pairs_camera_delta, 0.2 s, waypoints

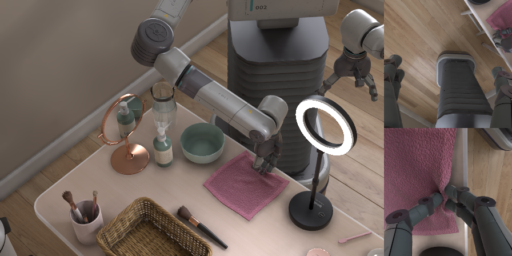R 220 117 1912, 2 68 74, 72 -52 46, 2, tips 0 -17 145, 12 3 147, -12 2 147. L 418 -89 1736, 4 66 75, -100 5 1, 126, tips 0 75 145, 12 -74 147, -12 -74 147. Camera 1543, -4 -66 -75

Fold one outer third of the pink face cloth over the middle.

R: position x=-3 y=-3 z=-4 rotation rx=+1.7 ry=+0.9 rz=-0.9 grip=-2 thumb thumb_x=+0 thumb_y=+8 thumb_z=-2 index index_x=+0 index_y=-5 index_z=-3 middle middle_x=+0 middle_y=-6 middle_z=-3 | L: position x=+0 y=+1 z=+0 rotation rx=+0.0 ry=+0.0 rz=+0.0
